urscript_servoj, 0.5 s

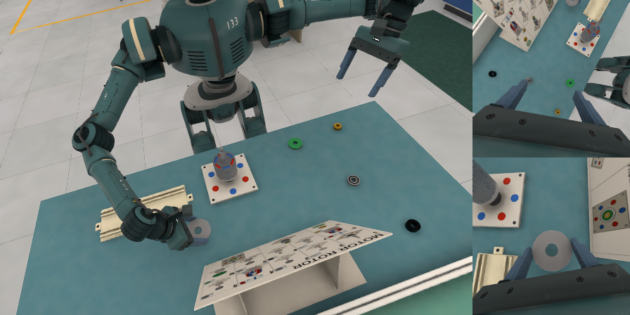R joints 65 40 -70 66 -79 81 -85, 535 -211 885, -12 49 -87, 97 26 1, 75. L joints 92 74 -64 106 -66 96 -33, 412 302 1158, 13 -40 -91, -95 -31 0, 90. Torso joints 423. Base. Camera 863 -107 1591, -61 9 -79, 28 95 -11
servoj([1.1325, 0.6965, -1.2280, 1.1494, -1.3705, 1.4130, -1.4872]) # right
rq_move(82) # right
servoj([1.6078, 1.2890, -1.1212, 1.8560, -1.1547, 1.6713, -0.5767]) # left
rq_move(46) # left
set_torso([0.423])
set_base([0.000, 0.000, 0.0000])

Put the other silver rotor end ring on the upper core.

servoj([1.2393, 0.8056, -1.1781, 1.4813, -1.3220, 1.5024, -1.2027]) # right
rq_move(104) # right
set_base([0.000, 0.000, -0.0001])
